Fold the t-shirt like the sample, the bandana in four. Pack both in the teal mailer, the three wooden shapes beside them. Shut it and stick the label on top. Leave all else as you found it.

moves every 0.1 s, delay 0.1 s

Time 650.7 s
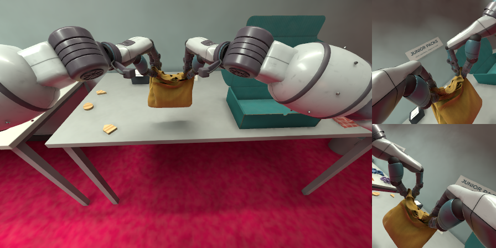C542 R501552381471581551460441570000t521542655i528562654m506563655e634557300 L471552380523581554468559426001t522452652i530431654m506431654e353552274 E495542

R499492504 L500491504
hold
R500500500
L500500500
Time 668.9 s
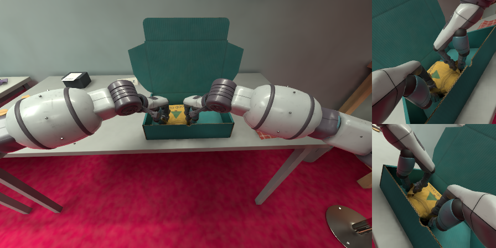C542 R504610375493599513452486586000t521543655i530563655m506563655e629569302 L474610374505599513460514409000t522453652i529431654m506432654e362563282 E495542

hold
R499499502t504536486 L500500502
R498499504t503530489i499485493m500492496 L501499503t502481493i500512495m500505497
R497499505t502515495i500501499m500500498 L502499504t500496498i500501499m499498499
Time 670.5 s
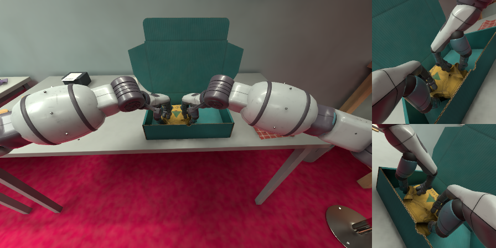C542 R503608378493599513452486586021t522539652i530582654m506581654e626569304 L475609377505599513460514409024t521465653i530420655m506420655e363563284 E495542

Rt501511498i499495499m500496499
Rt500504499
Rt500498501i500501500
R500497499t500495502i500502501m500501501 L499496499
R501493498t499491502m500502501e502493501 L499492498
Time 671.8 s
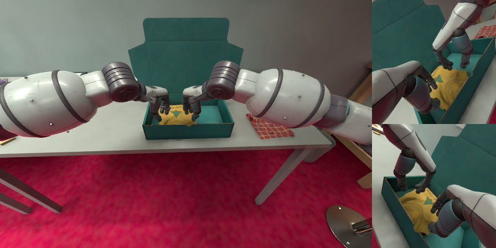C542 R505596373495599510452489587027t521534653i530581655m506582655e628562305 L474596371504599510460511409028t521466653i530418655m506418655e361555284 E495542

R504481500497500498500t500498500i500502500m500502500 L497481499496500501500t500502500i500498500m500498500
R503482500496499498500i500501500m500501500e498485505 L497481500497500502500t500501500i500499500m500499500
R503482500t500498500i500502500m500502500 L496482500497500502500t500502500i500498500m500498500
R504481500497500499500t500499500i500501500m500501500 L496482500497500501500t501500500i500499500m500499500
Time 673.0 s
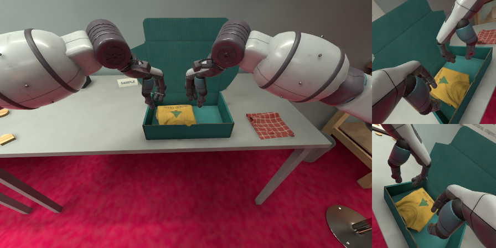C542 R509579373500600500451500587034t521531653i530585655m506586655e627552308 L470579370500600500460500408034t521469653i530415655m506415655e362545287 E495542

Lt500501500
R504499500500498500500 L492498498i500499500m500499500
R508499501500495500500 L482495496
R513498501500492500500 L469491494500499500500t500503500i500497500m500497500
R517497501499490499500t501499500i500501500m500501500 L461488491500498500500t500501500i500499500m500500499e478493474
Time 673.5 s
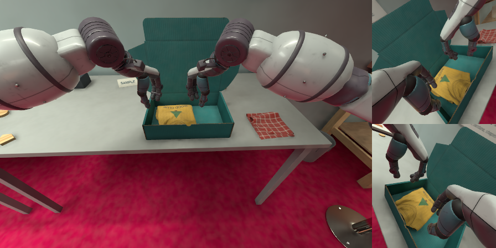C542 R512579373500600500446500584034t521531653i530585655m506586655e629552306 L463577369500600500460500408037t521470653i530413655m506413655e358544282 E495542

R519497502499489499500 L456488490500498500500t500504500i500497500m500497500e475492469
R519497502499489500500 L455488490500498500500t500501500i499500500m500499500e475493467
R519499502499489500500t500499500e513496489 L454489491500498500500t500504500i500497500m500496500e478495467
R519499502499489499500i500501500m500501500 L454489492500498500500t500501500i500499500m500499500e480496468
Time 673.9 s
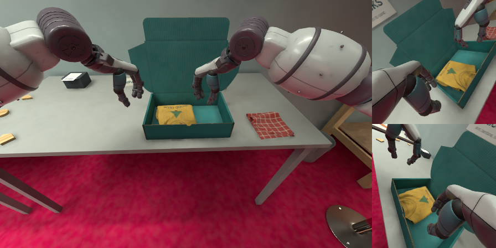C542 R520578374501600499433501574036t522530653i530586655m506586655e635551301 L445572365500600500463501407041t521473653i530411655m506411655e348542269 E495542

R517499502499489499500 L454490492499498500500t500504500i500496500m500496500e482495469
R516500501499489500500 L454493491499498500500t500501500i500499500m500499500e482496467
R516499502499488500500 L454493492t500504500i500497500m500497500e485496469
R516499502499488499500t500499500 L454494492500499501500t501500500i500500499m501500500e486497469
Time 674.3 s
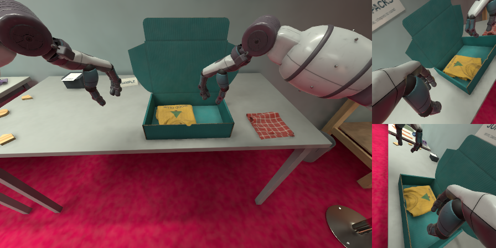C542 R526577374502600499423502564037t521529653i530587655m506587655e638550298 L428569362500600500465500406046t521475653i530409655m506408655e342540258 E495542

R515500502499489499500 L454495493t501503500i500497500m500497500e486497468
R514500501499489499500 L453496493t500501500i500499500m500499500e488497469
R514502502499489499500 L453496493t500503500i500497500m500498500e489499470
R513500502499489499500 L454495493t500501500i500499500e491498472
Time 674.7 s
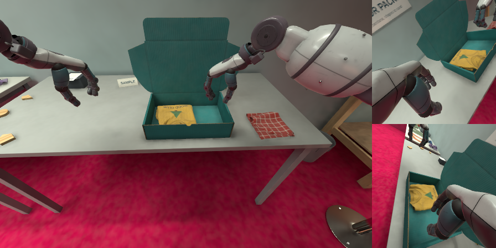C542 R532577375503600499414504550038t521529653i530587655m506587655e640551296 L409567359500600500466500406051t521477653i530407655m506406655e336540245 E495542

R513503501499489499500 L454497493t500502500i500498500m500498500e492498473
R513501502500489500500i500501500 L453496494t500501500i500499500m500499500
R513503502499489500500 L453497493t500502500i500498500m500498500
R512504502499488499500 L453497493t500501500i500499500m500499500
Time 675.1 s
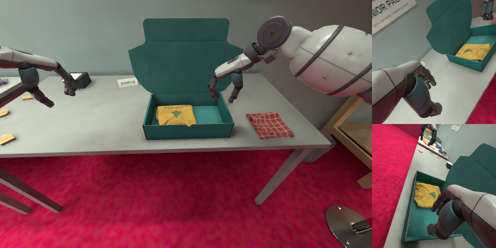C542 R538579376504600499406504534038t521529653i530588655m506587655e641552295 L387565356500600500466500406054t521479653i530405655m506405655e332539231 E495542

R511504502499488499500 L453497494t500502500i500499500m500499500
R511504502500489499500t500499500m500501500 L453498494t500501500
R511504502500489499500 L453498494t500502500i500499500m500499500
R510504502499489499500 L453497494t500501500
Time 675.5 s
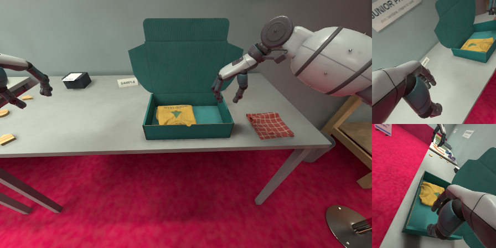C542 R543580377506600500402505518039t521528653i530588655m506588655e640553296 L367564353500600500466500406057t521481653i530404655m506404655e330538223 E495542

R509504502499489499500 L453499495t500501500i500498500m500498500
R508505502499489499500 L454499495i500499500m500499500
R507505502500491499500 L462500496t500501500i500499500m500499500
R505503501500493499500 L472500497
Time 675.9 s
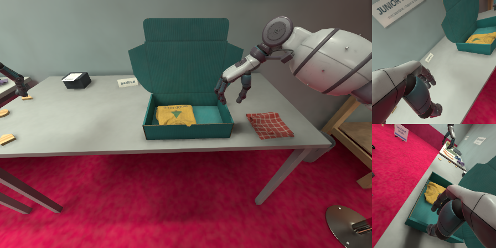C542 R547582377506600500400506503040t521528653i530588655m506588655e639554297 L349564351500600500466500406059t521481653i530402655m506402655e330538219 E495542

R503502500 L485500498
R501501500 L494499499
hold
hold
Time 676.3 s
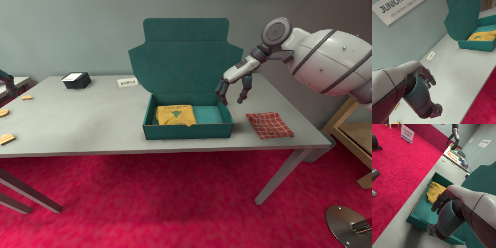C542 R547583377507600500400507500040t521528653i530588655m506588655e638554298 L345564350500600500466500406059t521482653i530402655m506402655e330538218 E495542

hold
B500499500
B500495500
B499491500
B499486500
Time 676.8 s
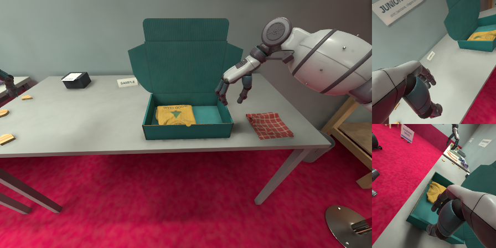C542 R547583377507600500400507500040t521528653i530588655m506588655e639554298 L345564350500600500466500406059t521482653i530402655m506402655e330538218 E495542

L502499500 B499482500
B499477500
B499474500
B499471499
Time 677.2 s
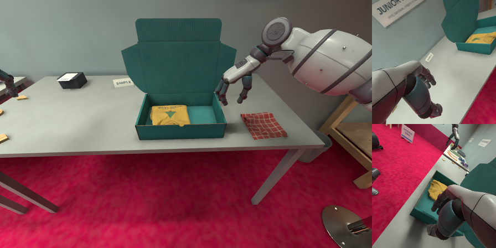C542 R547583377507600500400507500040t521528653i530588655m506588655e638554298 L345564351500600500466500406059t521482653i530402655m506402655e330538218 E495542

B498469499
B498466500
B498463500
B498462500
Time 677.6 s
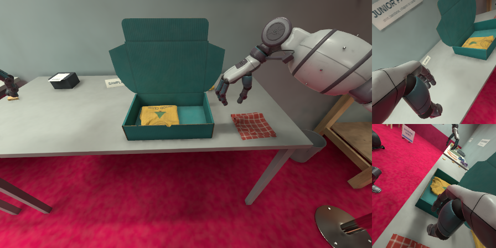C542 R547583378507600500400507500040t521528653i530588655m506588655e638554298 L345564351500600500466500406059t521482653i530402655m506402655e330538218 E495542

B498461499
B498460500
B498460500
B498460500
